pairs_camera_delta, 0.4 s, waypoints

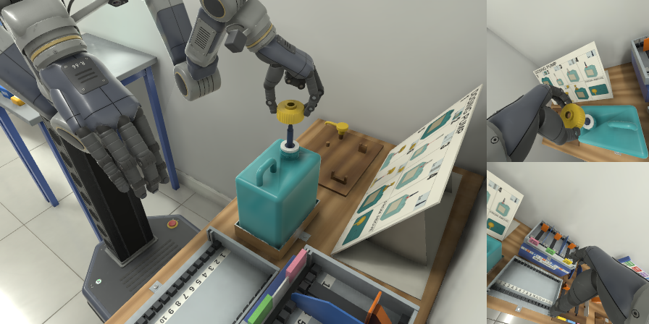R -147 -5 469, 5 75 66, 74 42 -53, 96, tips 15 -12 123, 21 106 124, 4 106 125, -13 107 122, -28 104 102. L 93 -107 698, 6 75 66, -99 -4 12, 47, tips 17 -15 125, 24 -77 125, 6 -76 125, -10 -43 56, -22 -42 51. Base. Camera 694, -5 -75 -66

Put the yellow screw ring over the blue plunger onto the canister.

R: position x=+0 y=-1 z=+1 thumb thumb_x=+0 thumb_y=+0 thumb_z=+0 | L: position x=+0 y=+14 z=+9 rotation rx=+0.0 ry=-0.3 rz=-0.1 grip=-15 thumb thumb_x=+0 thumb_y=-20 thumb_z=-3 index index_x=-1 index_y=+10 index_z=-2 middle middle_x=+0 middle_y=+9 middle_z=-2 ring ring_x=+0 ring_y=+0 ring_z=+0 little little_x=+1 little_y=+1 little_z=+1 | base forward=+0 left=+0 turn_left=+0.0
